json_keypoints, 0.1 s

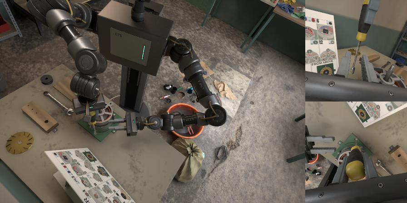R 536 -17 279, -1 0 -100, 62 -79 0, 29. L 511 58 196, 43 -90 1, -90 -43 0, 24. Base. Camera 858 215 973, -58 -1 -81, -27 95 18
{"right": {"points": [536.5, -16.5, 399.1, 520.8, 2.6, 279.1, 550.9, -36.0, 279.0]}, "left": {"points": [459.6, 166.1, 195.5, 490.7, 48.2, 196.2, 530.7, 67.0, 196.3]}, "base": [0.0, 0.0, 0.000]}

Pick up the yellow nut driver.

{"right": {"points": [527.9, -29.0, 412.9, 518.8, -23.3, 293.0, 536.2, -33.5, 292.8]}, "left": {"points": [459.3, 165.8, 196.1, 490.5, 47.8, 196.7, 530.5, 66.6, 196.7]}}
